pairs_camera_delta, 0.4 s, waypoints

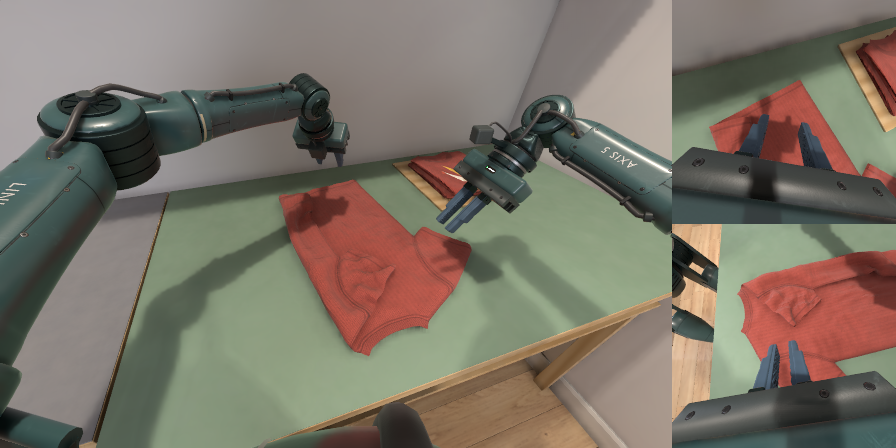R 203 -4 492, -59 72 36, -38 -64 67, 15. L -15 -159 673, 16 30 94, 96 17 -22, 42. Base. Head 11 39. Camera 440, 0 -78 -63

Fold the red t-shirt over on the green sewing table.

R: position x=+1 y=+0 z=+1 rotation rx=+0.0 ry=+0.0 rz=+0.1 | L: position x=+1 y=+0 z=+1 rotation rx=-0.1 ry=+0.1 rz=+0.0 grip=-1 | base forward=+18 left=-33 turn_left=+1.0
